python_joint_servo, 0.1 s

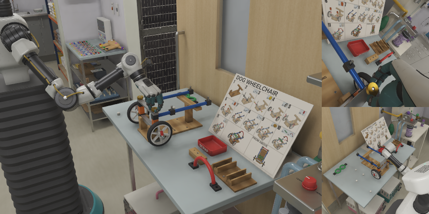R joints 23 34 91 1 -96 57, 478 -522 173, 1 0 -100, 42 -91 0, 22, tips 14 27 124, 23 65 125, 6 64 125, -10 41 57, -21 40 52. Torso joints 436. Base. Camera 0 -1630 734, 38 82 -42, 90 -44 -5
arm.servo_j([0.403, 0.591, 1.596, 0.012, -1.669, 1.002])
arm.gripper.move(0.022)
arm.move_thumb(0.014, 0.027, 0.124)
arm.move_index(0.023, 0.065, 0.125)
arm.move_middle(0.006, 0.064, 0.125)
arm.move_ring(-0.010, 0.041, 0.057)
arm.move_little(-0.021, 0.040, 0.052)
torso.move(0.436)
base.move(0.000, 0.000, 0.000)

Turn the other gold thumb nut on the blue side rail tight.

arm.servo_j([0.578, 0.452, 1.362, -0.272, -1.838, 1.288])
arm.gripper.move(0.007)
arm.move_thumb(0.017, 0.038, 0.121)
arm.move_index(0.023, 0.060, 0.124)
arm.move_middle(0.006, 0.059, 0.123)
arm.move_ring(-0.010, 0.042, 0.057)
arm.move_little(-0.021, 0.041, 0.052)
